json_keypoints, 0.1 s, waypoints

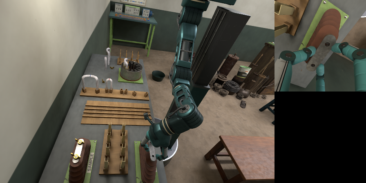R 177 543 148, 1 -1 -100, -99 -17 -1, 41, tips 0 -19 154, 29 17 153, -29 17 152. Base. Camera 299 848 699, -2 -77 -64, -98 -10 16
{"arm": {"points": [174.9, 544.2, 267.9, 206.6, 548.5, 148.2, 146.5, 538.2, 147.5], "thumb": [0.0, -19.0, 153.9], "index": [29.0, 16.8, 152.9], "middle": [-29.4, 17.0, 152.4]}, "base": [0.0, 0.0, 0.000]}

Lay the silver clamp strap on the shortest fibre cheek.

{"arm": {"points": [174.5, 542.1, 266.4, 199.6, 546.8, 146.8, 153.4, 538.9, 146.0], "thumb": [0.0, -8.5, 149.4], "index": [25.8, 14.9, 152.2], "middle": [-27.1, 15.8, 151.7]}, "base": [-0.1, 0.0, 0.000]}
